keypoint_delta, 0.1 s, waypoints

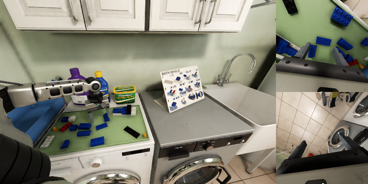R 377 245 -70, 0 100 0, -81 0 59, 110. L -213 404 435, 0 100 0, -89 0 -46, 75. Base. Head 36 29. Camera 1332, 0 48 88, 100 0 0

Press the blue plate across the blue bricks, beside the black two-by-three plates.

R500500500 L495522497500499498499500499 B500500500 E496501
